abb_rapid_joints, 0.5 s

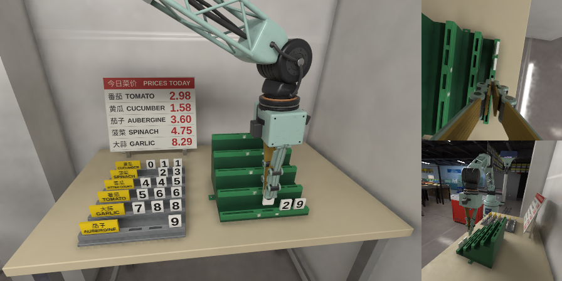R joints -13 53 63 -1 61 14, 1008 230 92, 5 0 -100, 0 -100 0, 5. Torso joints 24. Base. Camera 783 -219 456, 11 90 -41, 99 -12 1
MoveAbsJ [-13.5,53.1,63.2,-1.0,60.9,14.1], vmax, fine, tool0;
g_MoveTo 4.6;
Set_torso [23.8];
Set_base [0.0,0.0,0.0];

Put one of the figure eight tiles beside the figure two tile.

MoveAbsJ [-13.5,53.3,64.5,-1.2,58.4,14.2], vmax, fine, tool0;
g_MoveTo 0.0;
Set_base [0.1,0.0,0.0];
